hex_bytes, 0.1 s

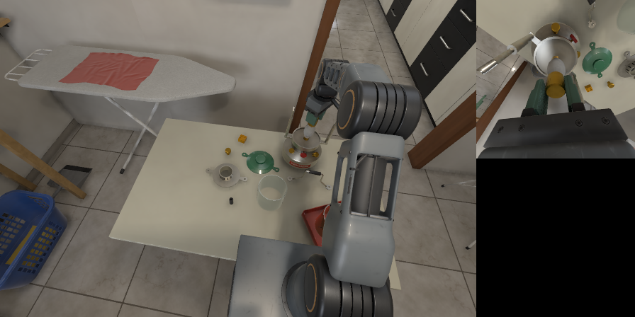R 278 580 576, 0 100 0, -74 0 -67, 31. Base. Camera 813, 0 83 56, 100 0 0

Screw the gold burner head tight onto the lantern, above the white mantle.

8008008008008008008E3800800800
